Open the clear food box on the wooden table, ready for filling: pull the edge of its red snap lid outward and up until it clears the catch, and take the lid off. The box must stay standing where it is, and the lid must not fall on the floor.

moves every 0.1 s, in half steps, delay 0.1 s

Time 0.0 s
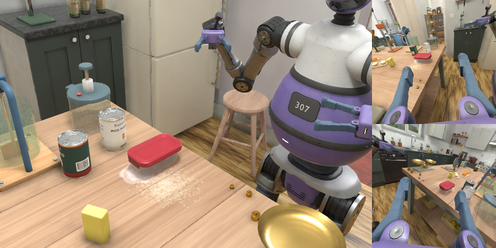C532 R531612559493507400400504507100e578673631 L592616452411507544544489589100e692672445

hold
Re507490518
Re520472547
Re527458564
Re527452566
Re525448561
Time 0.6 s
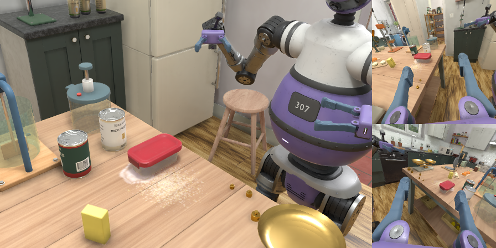C532 R531612559494507400400504507100e582668640 L592616452411507544544489589100e692672445

Re523446555
Re521446551
Re518444547
Re516444543
Re512446537
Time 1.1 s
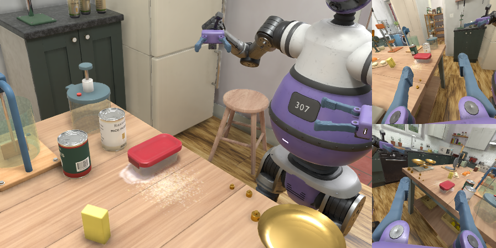C532 R531612559494507400400504507100e587652655 L592616452411507544544489589100e692672445

R494504496
R487510489
R475518479498498498500e472490503
R468526470
R470534458
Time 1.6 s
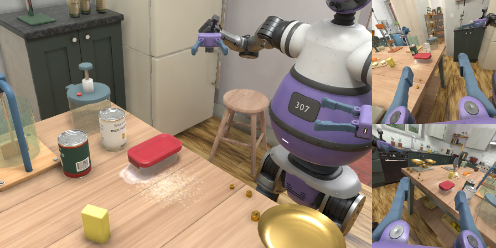C532 R527615555495506400400505506100e585644660 L592616452411507544544489589100e692672445

R475538449496502500500
R481540445494504502500
R485540445494508502500
R487540445492510500500
R489540445492514500500
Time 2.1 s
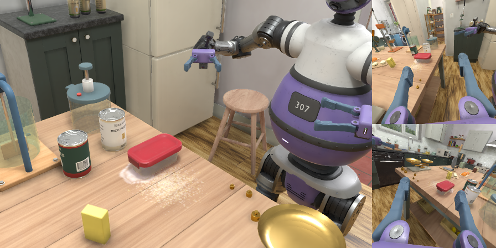C532 R522626541491502400401505509100e574645658 L592616452411507544544489589100e692672445

R489542447496516500500
R487542449498518498500
R485542451500522496500
R486540455502524496500e384390500
R490534465504522498500e385392482
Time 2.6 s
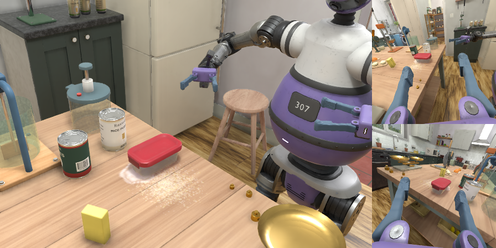C532 R518637527474499403404507525100e560639656 L592616452411507544544489589100e692672445

R487532475508520498500e413430471
R485530479510520497500e446480469
R483532475510522495500e468528464
R488534467510522493500
R488538453512524493500
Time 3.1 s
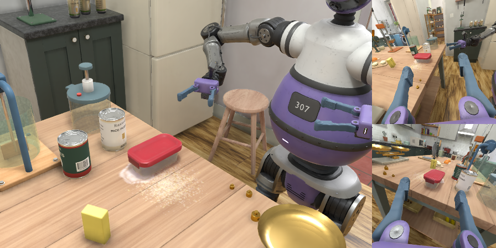C532 R514646519455507411411508545100e540628649 L592616452411507544544489589100e692672445

R483544435519524491500
R480548419523524489500
R477548413525524487500
R478542417525520487500
R484534433522516491500
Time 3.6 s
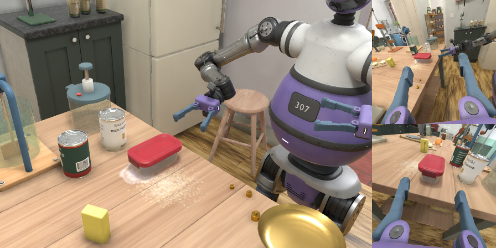C532 R509657501439525425423506564100e534653622 L592616452411507544544489589100e692672445

R486524453518512493500
R491514472510508495500
R497506486506504496500
R498504494
hold
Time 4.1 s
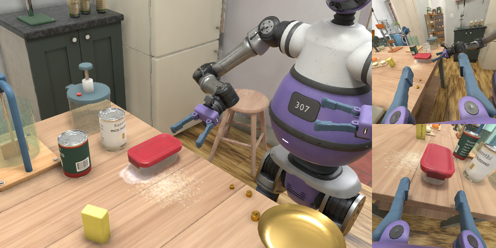C532 R506663489434539436430500572100e531659602 L592616452411507544544489589100e692672445

hold
hold
R494502496
R487506489498500502500
R475514477496500504500
R468520468496500506500
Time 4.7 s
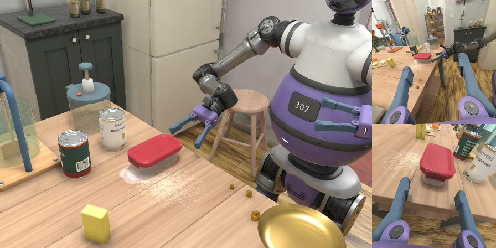C532 R505664488434539436430500572100e531659601 L592616452411507544544489589100e692672445

R466518468496500504500
R468514470498500502500
R470506470498500502500
R471502472
R479502481
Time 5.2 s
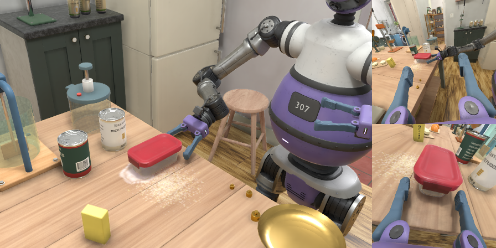C532 R496668479432534435431500572100e531660595 L592616452411507544544489589100e692672445

R487500487
R494500494
R498500498
hold
R498500500
hold
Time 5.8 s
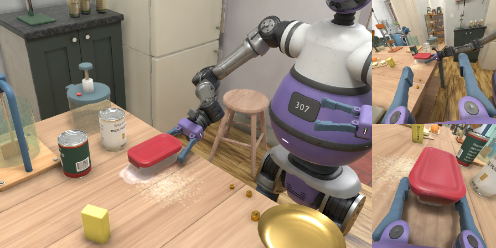C532 R492668476433534435430500572100e530659591 L592616452411507544544489589100e692672445

R500500500
R500500500500500500460
R502500500500500500460
R502500502500500500460
R500500502500500500460
R498500500500500500460
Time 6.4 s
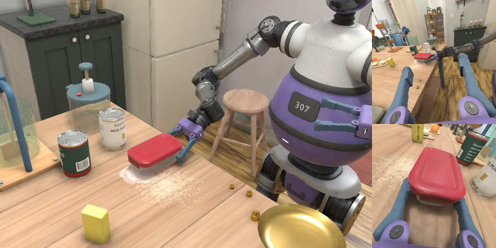C532 R492668476433534435430500572079e530659592 L592616452411507544544489589100e692672445

R500502500500500500490
R500504500500500500490
R500506500504500494490
R502508502511502489500
R502510502517500483500
